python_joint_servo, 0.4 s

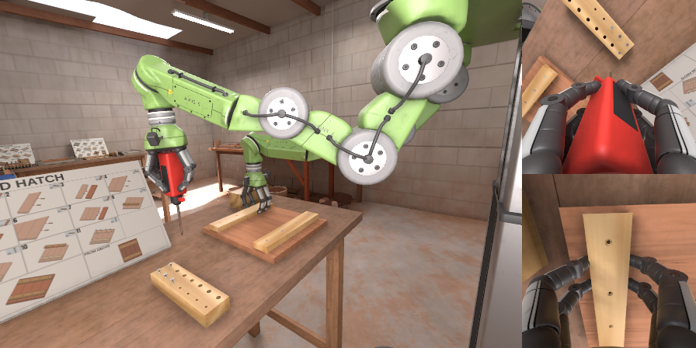R joints -26 41 26 31 139 121 -14, 608 62 34, -1 1 -100, -100 2 1, 43, tips 19 -29 145, 18 30 146, -18 30 146, -18 -29 146. L joints 28 26 82 7 112 160 -54, 534 428 223, -2 -4 -100, 72 69 -4, 17, tips 21 16 144, 18 -18 145, -18 -16 145, -18 18 145. Torso joints 678. Base. Camera -10 708 364, 65 -73 -21, -75 -66 -6
right.servo_j([-0.452, 0.710, 0.450, 0.543, 2.433, 2.105, -0.251])
right.gripper.move(0.043)
right.move_thumb(0.019, -0.029, 0.145)
right.move_index(0.018, 0.030, 0.146)
right.move_middle(-0.018, 0.030, 0.146)
right.move_ring(-0.018, -0.029, 0.146)
left.servo_j([0.485, 0.450, 1.438, 0.121, 1.947, 2.790, -0.934])
left.gripper.move(0.017)
left.move_thumb(0.021, 0.016, 0.144)
left.move_index(0.018, -0.018, 0.145)
left.move_middle(-0.018, -0.016, 0.145)
left.move_ring(-0.018, 0.018, 0.145)
torso.move(0.678)
base.move(0.000, 0.000, 0.000)

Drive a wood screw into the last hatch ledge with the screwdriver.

right.servo_j([-0.450, 0.709, 0.451, 0.544, 2.434, 2.105, -0.254])
right.gripper.move(0.028)
right.move_thumb(0.019, 0.004, 0.131)
right.move_index(0.018, -0.018, 0.121)
right.move_middle(-0.018, -0.018, 0.121)
right.move_ring(-0.018, 0.019, 0.120)
left.servo_j([0.574, 0.438, 1.325, 0.223, 2.004, 2.724, -0.922])
left.gripper.move(0.003)
left.move_thumb(0.019, -0.013, 0.128)
left.move_index(0.017, 0.026, 0.117)
left.move_middle(-0.019, 0.027, 0.116)
left.move_ring(-0.019, -0.024, 0.118)
